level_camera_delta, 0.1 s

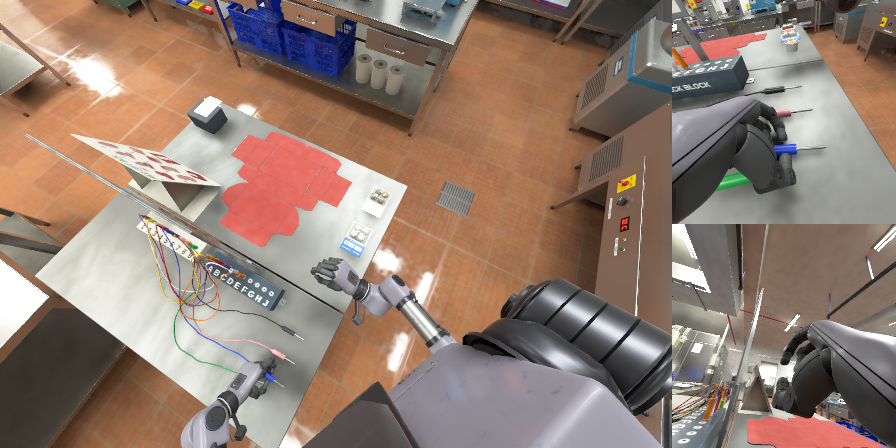R -69 686 107, -93 28 24, -16 -89 42, 8, tips 15 30 108, 22 63 109, 5 43 74, -11 40 66, -27 38 60. L -214 865 -199, 40 91 -14, -21 -6 -98, 9, tips 16 -30 108, 22 -63 109, 5 -44 73, -11 -40 66, -27 -38 59. Base. Head -34 69. Camera 861, 0 93 36, 100 0 0

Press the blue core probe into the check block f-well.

R500500500500500500501t500500500i500500500m500500500r500501500l500501499 L500501499500500500500t500500500i500500500m500500501r500500500l500500500 B500500500
